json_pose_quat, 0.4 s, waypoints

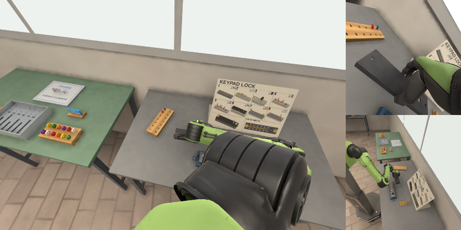R 290 -430 108, -19 -13 -97, 57 -82 0, 52, tips 15 11 124, 24 78 126, 7 78 125, -10 43 56. Base. Head -46 52. Camera 111 -55 783, 43 -44 -79, -72 -70 0
{"arm": {"position": [0.290, -0.430, 0.108], "rotation": [0.033, 0.947, 0.299, -0.112], "gripper": 0.052, "thumb": [0.015, 0.011, 0.124], "index": [0.024, 0.078, 0.126], "middle": [0.007, 0.078, 0.125], "ring": [-0.010, 0.043, 0.056]}, "base": [0.000, 0.000, 0.000], "head": [-0.799, 0.900]}

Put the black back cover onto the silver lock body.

{"arm": {"position": [0.286, -0.429, 0.110], "rotation": [0.035, 0.947, 0.299, -0.109], "gripper": 0.038, "thumb": [0.016, 0.039, 0.119], "index": [0.023, 0.064, 0.123], "middle": [0.006, 0.065, 0.122]}, "base": [-0.097, 0.002, -0.037]}
